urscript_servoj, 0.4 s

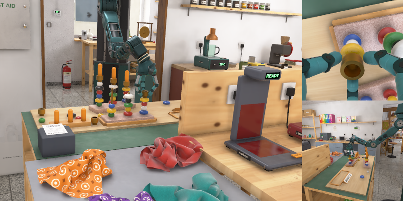R joints -27 42 69 31 -86 132, 547 300 151, 0 0 -100, -17 -99 1, 37, tips 0 -27 152, 23 14 152, -23 13 152. Torso joints 775. Base. Camera 2102 447 525, -96 -7 -26, -9 99 6
servoj([-0.4706, 0.7345, 1.2103, 0.5396, -1.4968, 2.2967])
rq_move(191)
set_thumb([0.000, -0.027, 0.152])
set_index([0.023, 0.014, 0.152])
set_middle([-0.023, 0.013, 0.152])
set_torso([0.775])
set_base([0.000, 0.000, 0.0000])

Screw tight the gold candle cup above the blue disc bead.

servoj([-0.4416, 0.9038, 0.8632, 0.7118, -1.7365, 1.6869])
rq_move(206)
set_thumb([0.000, -0.022, 0.152])
set_index([0.019, 0.012, 0.152])
set_middle([-0.019, 0.011, 0.152])
set_base([0.000, 0.000, 0.0005])
